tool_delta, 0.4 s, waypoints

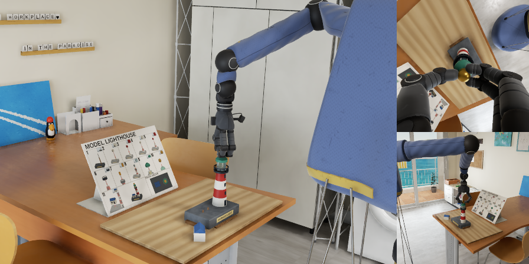R 110 579 1794, -1 100 -1, 29 0 -96, 12, tips 0 -19 158, 15 14 158, -15 16 159. Base. Camera 834, 1 26 96, 100 -4 0

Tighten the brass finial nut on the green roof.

R500500499500500591488t500510494i500495498m500491496 B500500500
